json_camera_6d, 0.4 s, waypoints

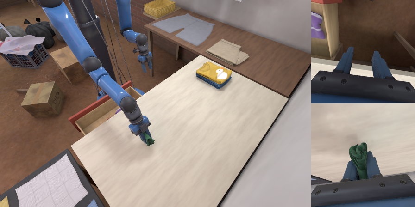R -44 188 820, 36 82 45, 72 -55 42, 21. L -61 -260 1171, 14 71 69, 72 -55 42, 46. Base. Camera 1566, -2 -62 -78
{"right": {"position": [-0.044, 0.188, 0.820], "rotation": [-0.591, -0.171, 0.788, 0.720, -0.551, 0.421], "gripper": 0.021}, "left": {"position": [-0.061, -0.260, 1.171], "rotation": [-0.680, -0.440, 0.586, 0.719, -0.554, 0.419], "gripper": 0.046}, "base": [0.000, 0.000, 0.000]}

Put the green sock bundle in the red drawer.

{"right": {"position": [-0.187, 0.120, 0.847], "rotation": [-0.630, -0.274, 0.726, 0.723, -0.550, 0.419], "gripper": 0.019}, "left": {"position": [-0.061, -0.260, 1.170], "rotation": [-0.680, -0.440, 0.586, 0.719, -0.554, 0.419], "gripper": 0.046}, "base": [0.000, 0.000, 0.000]}
